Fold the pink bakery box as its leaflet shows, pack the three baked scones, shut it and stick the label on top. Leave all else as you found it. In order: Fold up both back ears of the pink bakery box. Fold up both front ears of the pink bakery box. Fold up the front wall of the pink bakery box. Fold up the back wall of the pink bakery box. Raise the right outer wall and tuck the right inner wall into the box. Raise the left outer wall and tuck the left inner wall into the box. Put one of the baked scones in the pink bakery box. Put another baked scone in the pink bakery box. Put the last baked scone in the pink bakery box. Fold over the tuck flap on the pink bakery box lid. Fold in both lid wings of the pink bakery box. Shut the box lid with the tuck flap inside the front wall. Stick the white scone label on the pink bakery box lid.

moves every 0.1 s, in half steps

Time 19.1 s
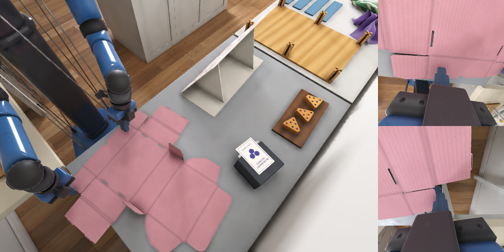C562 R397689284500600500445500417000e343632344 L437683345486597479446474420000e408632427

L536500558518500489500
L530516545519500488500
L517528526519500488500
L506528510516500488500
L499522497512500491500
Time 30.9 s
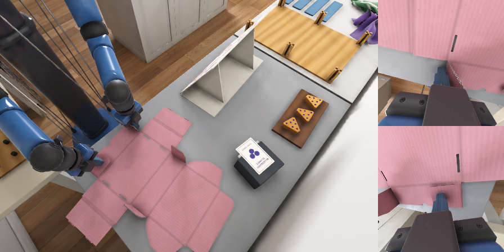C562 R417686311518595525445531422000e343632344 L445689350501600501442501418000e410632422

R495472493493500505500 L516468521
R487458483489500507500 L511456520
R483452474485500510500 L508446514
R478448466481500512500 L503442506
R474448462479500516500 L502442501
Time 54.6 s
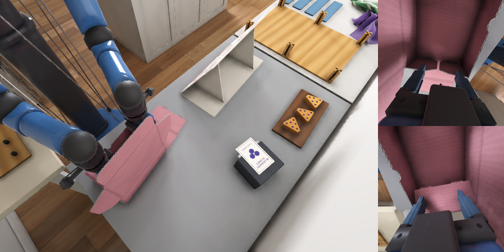C562 R435673295498600496584500446080e367628333 L460672335499600500417499555075e422626403

R504550498496500502500
R504552498496500502500
R504548498
R503542495
R503536495
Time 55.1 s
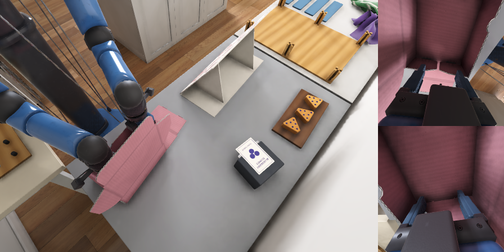C562 R435686295495600493584500446080e366628334 L460672335499600500417499555075e422626403

R502528497499500502500
R502518497
hold
hold
L501516498
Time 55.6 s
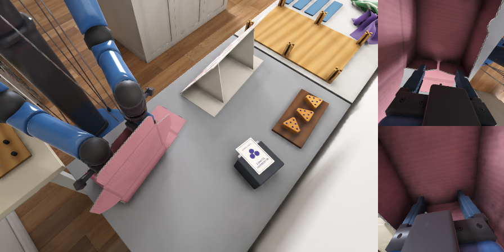C562 R435688295495600492584500446080e366628334 L460672335499600500417499555075e422625403

L499502497
R502514497 L498484492
L493472484495500501500
L482482467489500507500
L472502452485498510500
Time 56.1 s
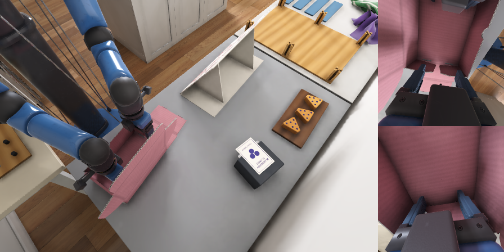C562 R435688295495600493584500446080e366628334 L457667331497600496417500555076e422625402

L472524449486498508500
L476544454490500506500
L481560461
L484566468
L490558478499500502500
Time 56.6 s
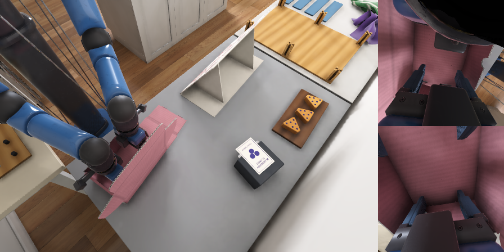C562 R435688295495600493584500446080e366628334 L450680320493599489416500555076e421624398

L496548486
R502512497 L500540493
R500510496 L501534498
R500502493 L501528498
R497496489 L503530499
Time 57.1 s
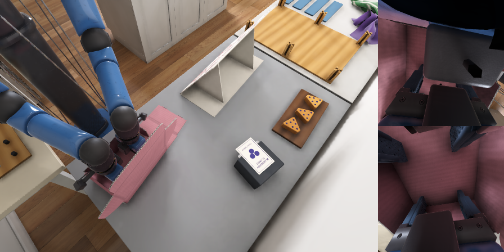C562 R435688295495600493584500446080e366628334 L449688318492599488416500555075e421624397

R494492483 L503532499
R491494479
R492498477
R494496478
R494496478
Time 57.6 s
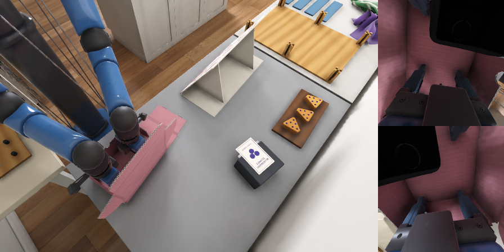C562 R432685292495600492584500446080e365628333 L449688318493599489416500555075e421623397

R492496477
R491498476
R492502477 L502532501
R496510484
R498516487
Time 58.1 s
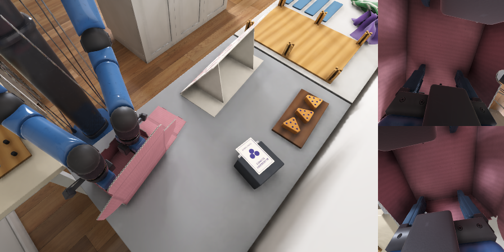C562 R431684289496600493584500446080e365628332 L449688318492599488416500555076e421623396

R499518490
R499516490
hold
hold
hold
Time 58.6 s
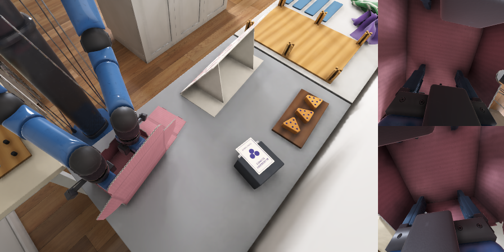C562 R431687289495600493584500446080e365629332 L449688318492599488416500555076e421623396

R503502495499500502514
R510498499498500499500
R516490500496500495500
R517484503494500490500
R515476502490498481500
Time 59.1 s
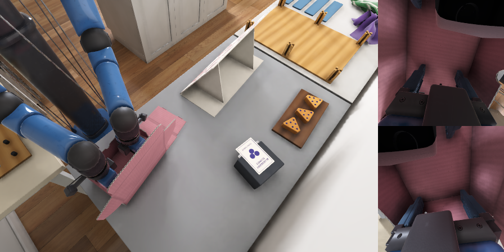C562 R433684290502599489584492446094e364629333 L449688318493599489416500555076e421623396

R513468498486498471500
R508466493487500467500
R505466491488504468500
R502470485491508472500
R499478481492510477500 L501532505
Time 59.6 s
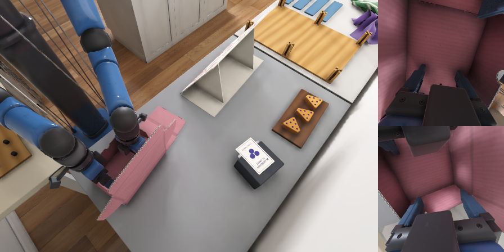C562 R434674289527594478576465446094e350632341 L449688318493599489416500555076e421623396

R493490475494510487500 L503532506
R489502471496512495500 L504532509
R488508468498510499500 L506532510
R487508470497508501500 L505532512
R489512471 L506532513
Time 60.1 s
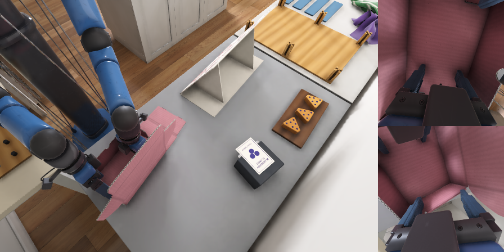C562 R432672285533591474566458438094e347632342 L449688318491599487416500554076e421623397

R490516473494500506500
R492524474
R491534476
R491542476
R492548474
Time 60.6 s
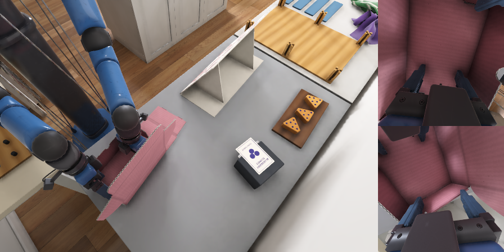C562 R432674285533591474565459436094e347632342 L449688318491599486416500554076e421623397

R489544475
R489548475
hold
hold
R489546475
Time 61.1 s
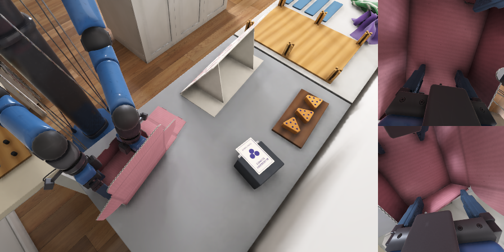C562 R433675285535589472564456437094e346632343 L449688318491599486416500554076e422623397

hold
hold
hold
hold
hold
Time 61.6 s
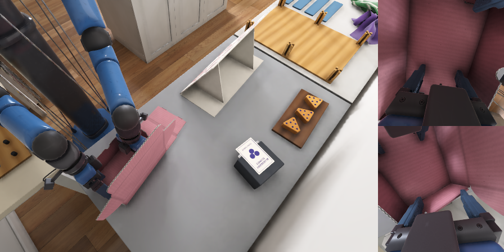C562 R433675285535589472564455437094e346632343 L449688318491599486416500554076e422623397

hold
hold
hold
hold
hold
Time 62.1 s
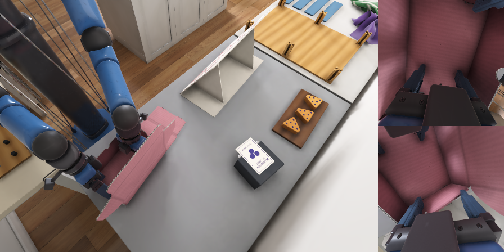C562 R433675285535589472564455438094e346632343 L449688318491599486416500554076e422623397

hold
hold
hold
hold
R490538478
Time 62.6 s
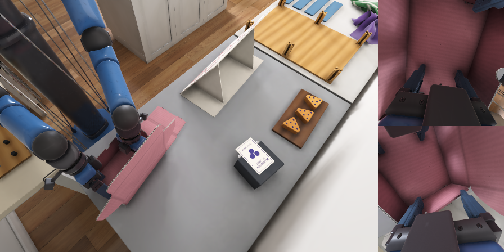C562 R433675285535589472564455438094e346632343 L449688318491599486416500554076e422623397

R490530478
R490518481
R494508483
R493498484
R493492484
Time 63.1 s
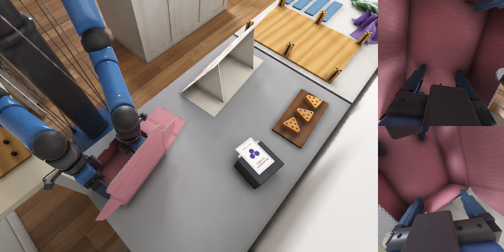C562 R432675285535590473564456437094e345633343 L449688317491599487416500554076e421624397

R494492483
R492492482
R490494481
R489498480
R489504480
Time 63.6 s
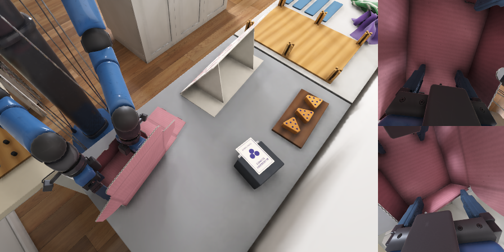C562 R432674284534590473564457437094e346632343 L449688317491599486416500554076e421624397

R489510482
R491518483
R491526483
R491534483
R491542483
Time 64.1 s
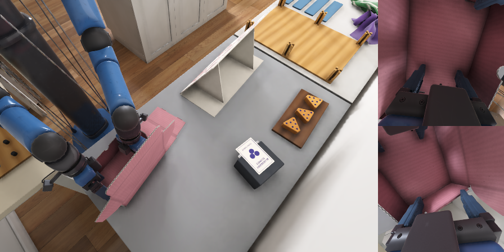C562 R432675284534590473564457437094e347632342 L449688317491599486416500554076e422623397

R491546483
R491550483
hold
hold
hold
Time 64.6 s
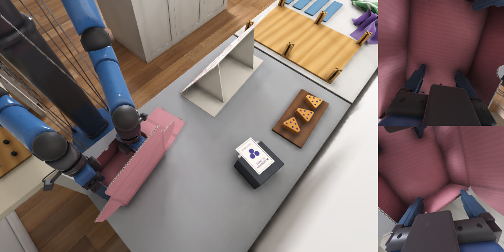C562 R432675284536589471564454438094e345632343 L449688317491599486416500554075e422623397

hold
hold
hold
hold
hold
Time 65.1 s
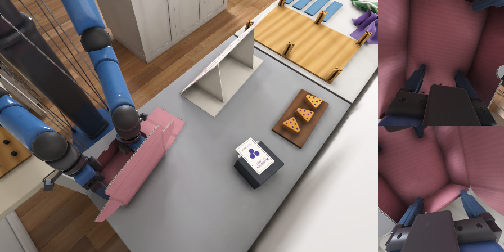C562 R432675284536589471564454438094e345632343 L449688317491599486416500554075e422623397

hold
L503512511506502497460
R492546486 L502492508506502497460
L504462498504502498460
R497544498 L507438492
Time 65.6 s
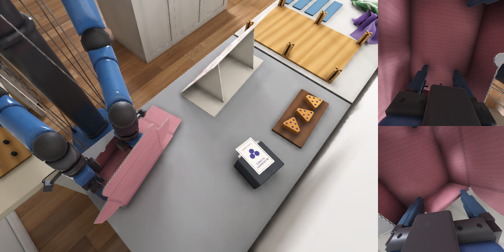C562 R432676283536588468564452440094e344633344 L449684319493599488416500554063e421624398

L515428506502502501460
R497542501 L526426524502500501467
L537440544505500499500
L548458560509500496500
L560478576512500495500
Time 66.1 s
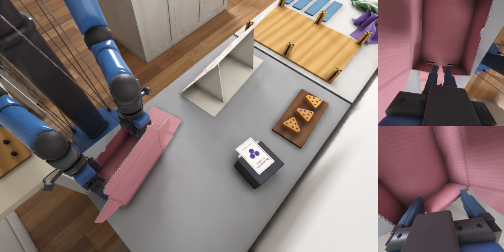C562 R432676283536587467565451441094e344632344 L458664331495600491416501555016e422625401

L566492586513500494500
L568506587513500494500
L566518586512500495500
L564530585
L560540581504500498500
